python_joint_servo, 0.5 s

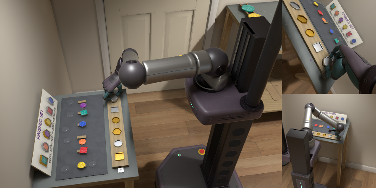R joints -13 82 -65 110 123 84 -134, 472 -176 867, 3 -6 -100, 88 48 0, 19, tips 17 23 107, 17 70 108, 6 44 66, -10 42 59, -22 40 54. Torso joints 766. Base. Camera 486 878 1917, -10 -71 -70, -99 15 -1
arm.servo_j([-0.236, 1.429, -1.130, 1.918, 2.150, 1.472, -2.341])
arm.gripper.move(0.019)
arm.move_thumb(0.017, 0.023, 0.107)
arm.move_index(0.017, 0.070, 0.108)
arm.move_middle(0.006, 0.044, 0.066)
arm.move_ring(-0.010, 0.042, 0.059)
arm.move_little(-0.022, 0.040, 0.054)
torso.move(0.766)
base.move(0.000, 0.000, 0.000)

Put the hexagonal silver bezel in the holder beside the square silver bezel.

arm.servo_j([-0.234, 1.445, -1.105, 1.916, 2.175, 1.459, -2.355])
arm.gripper.move(0.004)
arm.move_thumb(0.017, 0.026, 0.105)
arm.move_index(0.017, 0.066, 0.107)
arm.move_middle(0.006, 0.045, 0.066)
arm.move_ring(-0.010, 0.042, 0.058)
arm.move_little(-0.021, 0.040, 0.054)
